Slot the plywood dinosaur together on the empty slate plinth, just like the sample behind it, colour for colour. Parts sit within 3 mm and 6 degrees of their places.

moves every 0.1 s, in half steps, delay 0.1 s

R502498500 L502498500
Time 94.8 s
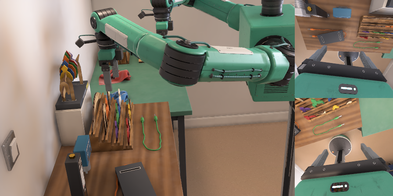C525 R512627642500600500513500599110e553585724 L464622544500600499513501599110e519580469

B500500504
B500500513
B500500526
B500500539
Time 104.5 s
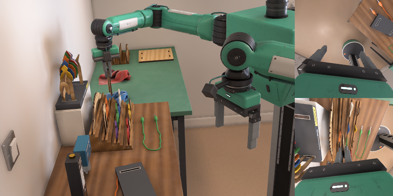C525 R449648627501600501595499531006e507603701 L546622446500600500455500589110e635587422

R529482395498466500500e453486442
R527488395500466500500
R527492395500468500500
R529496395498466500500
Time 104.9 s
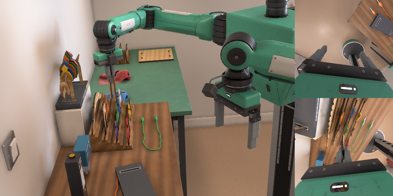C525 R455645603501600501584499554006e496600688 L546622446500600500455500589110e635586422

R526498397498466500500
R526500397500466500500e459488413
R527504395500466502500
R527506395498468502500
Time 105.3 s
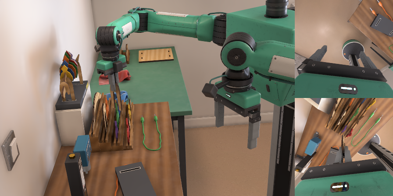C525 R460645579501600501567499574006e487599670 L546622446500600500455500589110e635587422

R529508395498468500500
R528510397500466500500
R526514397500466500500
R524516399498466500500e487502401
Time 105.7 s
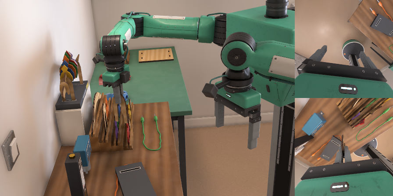C525 R466648555501600501545499589006e480599649 L546622446500600500455500589110e635587422

R526518401498468502500
R526520399498468502500
R526524401500468502500
R524526401500468500500
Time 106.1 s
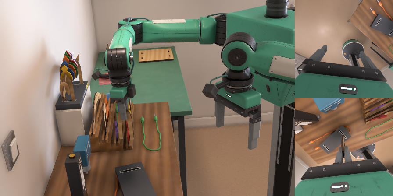C525 R471653532501600501522499598006e479600627 L546622446500600500455500589110e635586422

R524530402498468500500
R525536405498468502500
R523540406498468502500
R522546410498470502500
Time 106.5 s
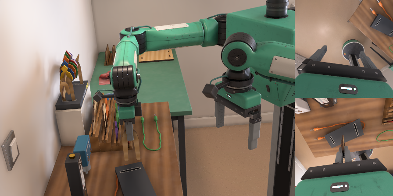C525 R476661509501600501497499600006e482604605 L546622446500600500455500589110e635586422

R521550418500474502500
R516546440500480500500
R510540463498486500500
R503532484
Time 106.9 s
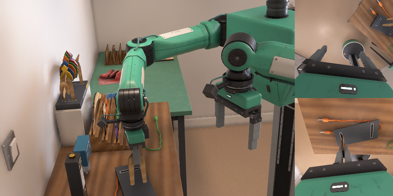C525 R480671493501600501479499598006e489610586 L546622445500600501455499589110e635586422

R501522494498498502500
R500512500
R502508502
hold
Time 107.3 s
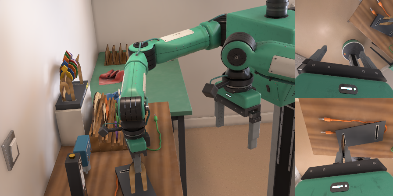C525 R480676491500600500477500597006e490613583 L546622446500600500455500589110e635586422

hold
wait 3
R501498504
R501498506
hold
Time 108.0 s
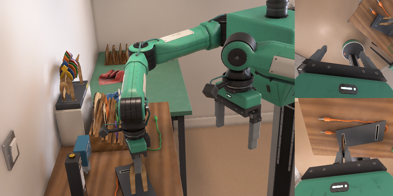C525 R481677491500600500477500597006e490613584 L546622446500600501455499589110e635586422

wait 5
R499498504
hold
hold
hold
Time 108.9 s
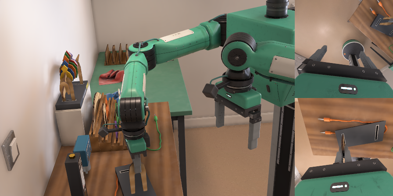C525 R480677491500600500477500597006e490613584 L546622446500600501455499589110e635586422

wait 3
R510514504500498500500
R514528502
R510534504500498500500
R503534505
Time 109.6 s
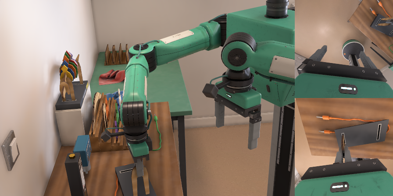C525 R482681491500600500476500597006e490615584 L546622446500600501455499589110e635586422

R501530504
R502524502
R502518502
R502514502
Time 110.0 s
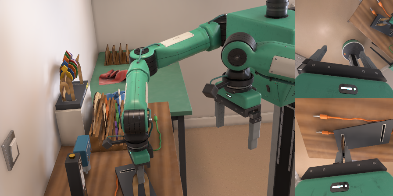C525 R482688491500600500475500597006e491619583 L546622446500600501455499589110e635586422

hold
R501504504
hold
hold
R502502502500500500510
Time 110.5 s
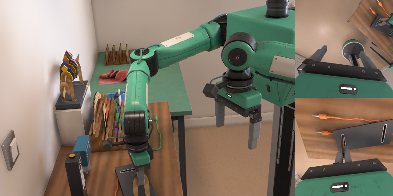C525 R482689491500600500475500597006e491619583 L546622446500600501455499589110e635586422

R502498502500500500508
hold
hold
R501496504
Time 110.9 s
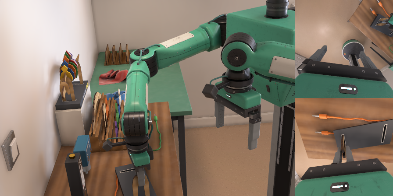C525 R482689491500600500475500597014e491620583 L546622446500600501455499589110e635586422

hold
hold
hold
R502482502
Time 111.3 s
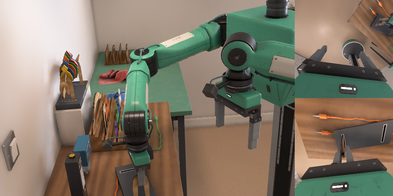C525 R482689491500600500475500597014e491619583 L546622446500600501455499589110e635586422

R501460504
R501436508500502500500
R497420516500506500520
R488422539500516500500
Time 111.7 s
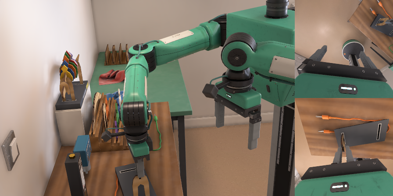C525 R482678492500600500476500597014e490615584 L546622446500600501455499589110e635586422

R480434562500528500500
R474448577500534500500
R473462579500536498500
R473472579500538498500
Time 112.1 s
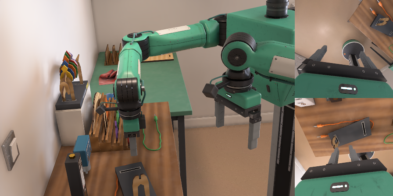C525 R477665505500600500498500600034e484607596 L546622446500600501455499589110e635586422

R474478577500536500500
R474480577500536500500
R473484579500536500500
R473486579502536498500e492486565
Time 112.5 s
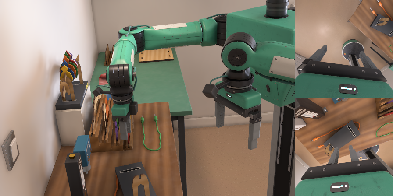C525 R471660522500600500526500597034e480605613 L546622446500600501455499589110e635586422

R473488579502536498500e494490562
R473490579500536500500e497496570
R474492577500536500500
R474492577500536500500
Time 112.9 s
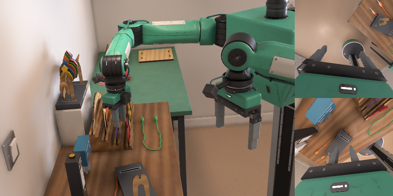C525 R465658539500600500552500585034e478603629 L546622446500600501455499589110e635587422

R473496579500536500500
R473498579500536500500
R474498577500536498500
R474500577500536498500
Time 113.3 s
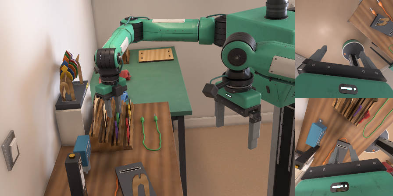C525 R459658556500600500574500568034e479603645 L546622446500600501455499589110e635587422

R476502577502536500500
R476504577502536500500
R474506577500536500500
R474508577500536500500e518500553
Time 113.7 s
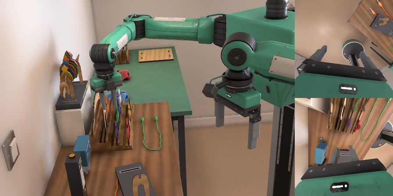C525 R453659573501600501590499544034e483604659 L546622446500600501455499589110e635587422

R474510577500534500500
R474514575500534500500
R474520575502536500500
R475530571502534500500
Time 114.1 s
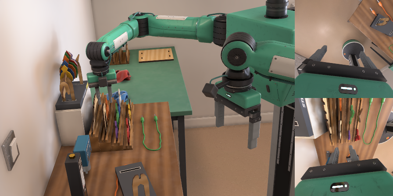C525 R447662590501600500598499518034e487605672 L546622446500600500455500589110e635587422

R480542562500530500500
R488548537500518502500
R496546514500506502500
R502536502
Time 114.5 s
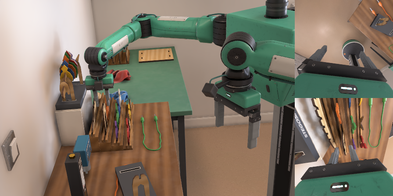C525 R443671601501600500600499500034e491608680 L546622446500600500455500589110e635587422

R502522500
R504514501
R504508501
hold
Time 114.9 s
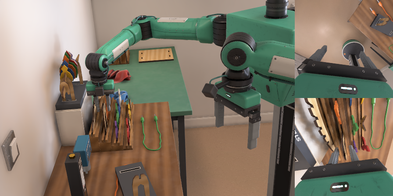C525 R443677601501600501600499500034e491610680 L546622446500600500455500589110e635587422

hold
hold
hold
R502498500
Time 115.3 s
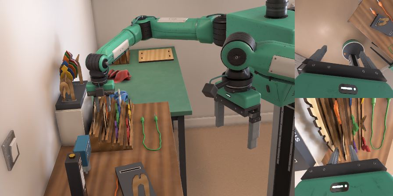C525 R443677601501600500600499500034e491611680 L546622446500600500455500589110e635587422

R502498498
hold
R502498498
hold
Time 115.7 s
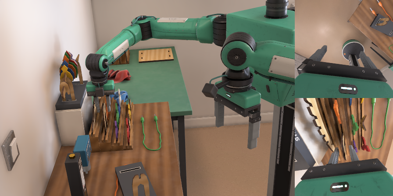C525 R443677601501600500600499500034e491611679 L546622446500600500455500589110e635587422

hold
hold
hold
hold
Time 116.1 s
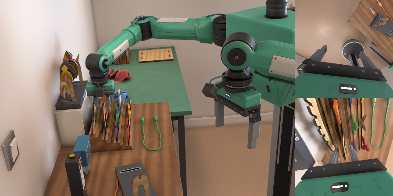C525 R443677601501600500600499500034e491611679 L546622446500600500455500589110e635587422

hold
R502498502500500500466
hold
R502498500
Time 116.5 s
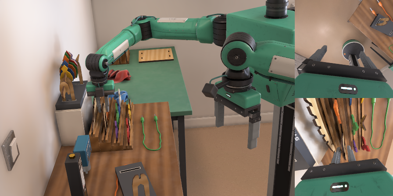C525 R443677601501600500600499500011e491611679 L546622446500600500455500589110e635587422

hold
hold
hold
hold
